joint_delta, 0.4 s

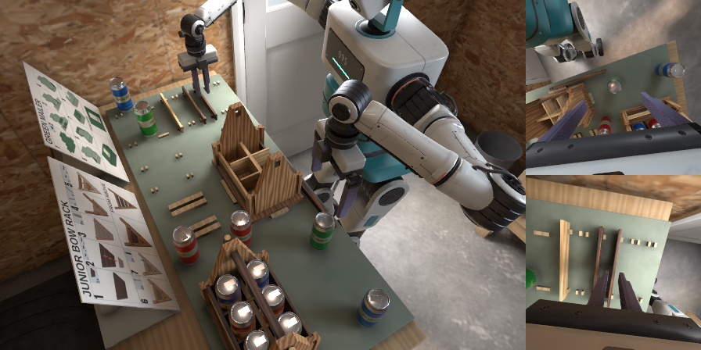R joints 107 60 -120 91 -81 74 107, 482 -381 76, 0 0 -100, -98 -19 0, 24. L joints 130 73 -100 124 -64 107 -126, 320 314 276, 0 0 -100, 0 100 0, 128. Torso joints 389. Base. Camera 631 749 967, -20 -59 -78, -95 32 0

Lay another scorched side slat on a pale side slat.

R462492494488487462499500 B500500500
